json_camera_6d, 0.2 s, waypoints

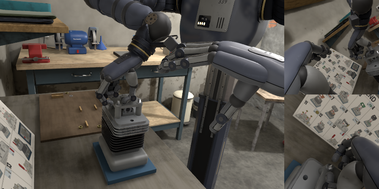R -63 28 552, -7 93 36, -89 10 -45, 12, tips 17 28 107, 18 66 108, 6 43 74, -10 42 64, -21 39 60. L 81 1 343, -57 53 63, 55 81 -18, 96, tips 15 12 123, 21 -106 124, 4 -107 125, -13 -107 121, -28 -103 103. Base. Camera 1286, 7 -93 -36
{"right": {"position": [-0.063, 0.028, 0.552], "rotation": [0.453, 0.356, -0.817, -0.888, 0.105, -0.447], "gripper": 0.012, "thumb": [0.017, 0.028, 0.107], "index": [0.018, 0.066, 0.108], "middle": [0.006, 0.043, 0.074], "ring": [-0.010, 0.042, 0.064], "little": [-0.021, 0.039, 0.060]}, "left": {"position": [0.081, 0.001, 0.343], "rotation": [0.611, -0.246, 0.752, 0.553, 0.812, -0.184], "gripper": 0.096, "thumb": [0.015, 0.012, 0.123], "index": [0.021, -0.106, 0.124], "middle": [0.004, -0.107, 0.125], "ring": [-0.013, -0.107, 0.121], "little": [-0.028, -0.103, 0.103]}, "base": [0.000, 0.000, 0.000]}

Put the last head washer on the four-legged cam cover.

{"right": {"position": [-0.064, 0.023, 0.551], "rotation": [0.457, 0.355, -0.815, -0.886, 0.106, -0.451], "gripper": 0.012, "thumb": [0.017, 0.027, 0.106], "index": [0.018, 0.067, 0.108], "middle": [0.006, 0.043, 0.074], "ring": [-0.010, 0.041, 0.065], "little": [-0.021, 0.039, 0.060]}, "left": {"position": [0.081, 0.001, 0.343], "rotation": [0.611, -0.246, 0.752, 0.554, 0.812, -0.185], "gripper": 0.096, "thumb": [0.016, 0.012, 0.123], "index": [0.021, -0.106, 0.124], "middle": [0.004, -0.106, 0.125], "ring": [-0.013, -0.107, 0.122], "little": [-0.028, -0.105, 0.103]}, "base": [0.000, 0.000, 0.000]}
